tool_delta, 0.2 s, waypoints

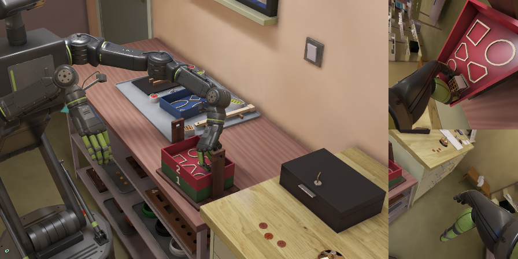R -276 835 1209, 0 100 0, 65 0 -76, 96, tips 15 -12 123, 21 106 124, 4 106 125, -13 107 122, -28 104 102. L 77 1008 1372, 42 89 -20, 76 -21 62, 33, tips 14 -23 124, 23 -71 125, 6 -71 125, -10 -43 56, -22 -42 51. Base. Camera 1108, 0 54 84, 100 0 0

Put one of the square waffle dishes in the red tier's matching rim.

R500500500 L502500503500500500485t502487497i499508498m500507498r500500500l500500500 B500500500
